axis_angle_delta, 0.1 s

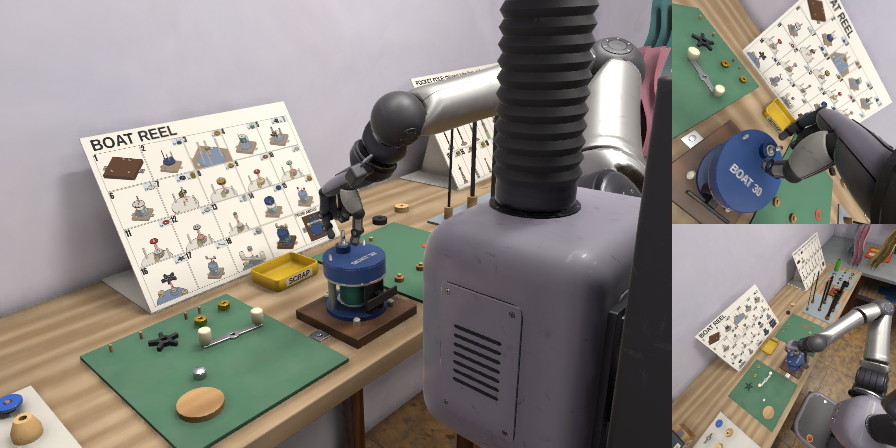R 409 -130 120, 0 -1 -100, 100 5 0, 20, tips 13 17 104, 12 62 105, 5 36 63, -8 34 56. Base. Camera -158 409 429, 69 -64 -35, -69 -72 -5

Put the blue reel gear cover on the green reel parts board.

position: 0.0 0.0 -1.1; thumb: 0.0 0.0 0.0; index: 0.0 -0.1 0.0; middle: 0.0 0.0 0.0; ring: -0.1 0.0 0.0
base: 0.0 0.0 0.0
